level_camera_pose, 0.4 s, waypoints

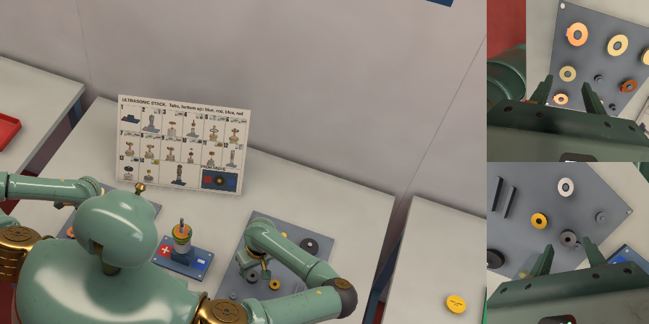R 142 1581 805, 0 100 0, -89 0 -46, 56. L -337 1574 912, 1 100 0, 35 0 94, 56. Base. Camera 1641, 6 79 60, 100 -7 0
R536895451500600500411500454056 L416893478501600500535500594056 B500500500

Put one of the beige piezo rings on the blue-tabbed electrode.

L415904478500600500536500593056
